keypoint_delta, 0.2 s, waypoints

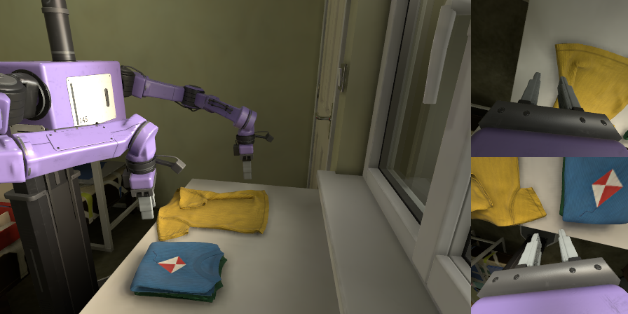R -223 375 662, -3 99 17, 15 17 -97, 36. L 48 420 1009, 7 100 0, -4 0 -100, 36. Base. Camera 1258, 0 33 94, 100 -1 0

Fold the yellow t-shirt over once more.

R500500500 L518504517499498497502500497
